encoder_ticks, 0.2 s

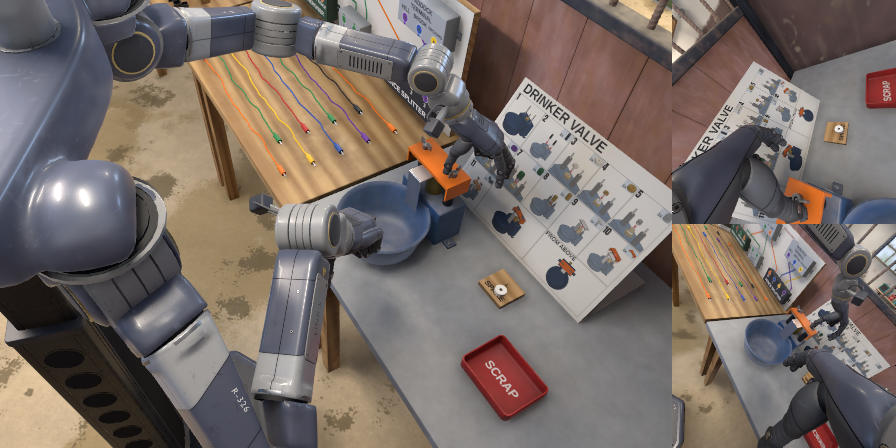R joints 56 53 -96 128 42 -73 23, 362 -62 233, 0 0 -100, 71 70 0, 96, tips 15 -12 123, 24 105 124, 6 106 125, -10 40 66, -22 39 60. L joints 24 71 -81 60 65 -51 6, 659 90 204, 0 0 -100, -86 50 0, 85, tips 15 3 125, 24 -97 126, 6 -97 126, -10 -40 66, -21 -39 59. Torso joints 718. Base. Camera 225 -578 978, 15 61 -78, 97 -24 -1
2688,2654,955,3499,2524,1218,2313,96,15,-12,123,24,105,124,6,106,125,-10,40,66,-22,39,60,2326,2853,1125,2731,2793,1468,2111,85,15,3,125,24,-97,126,6,-97,126,-10,-40,66,-21,-39,59,718,0,0,2048

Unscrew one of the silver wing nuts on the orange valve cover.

2688,2654,955,3499,2524,1218,2313,96,15,-12,123,23,106,124,6,106,125,-10,40,66,-21,39,60,2327,2854,1125,2731,2793,1468,2111,85,15,3,125,24,-97,126,6,-98,126,-10,-40,66,-21,-38,60,718,0,0,2048
